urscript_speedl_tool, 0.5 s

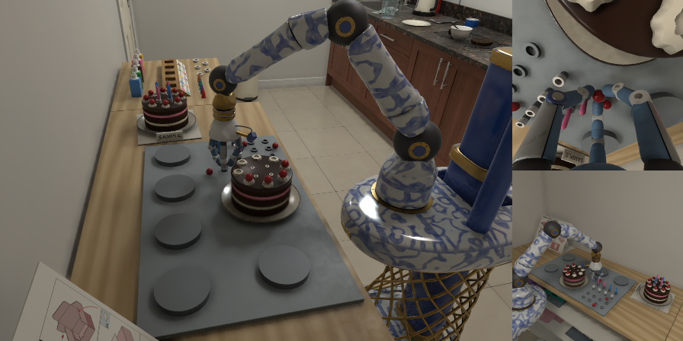R -78 587 930, 0 100 0, -88 0 -47, 16, tips 0 -14 146, 14 8 146, -15 9 146. Base. Camera 645, 1 55 84, 100 -2 0

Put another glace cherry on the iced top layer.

speedl(in_tool([0.127, -0.009, -0.151, 0.00, 0.01, 0.02]), a=5)
rq_move(253)
set_thumb([0.000, 0.000, 0.000])
set_index([0.000, 0.000, 0.000])
set_middle([0.000, 0.000, 0.000])
set_base([0.000, 0.000, 0.000])
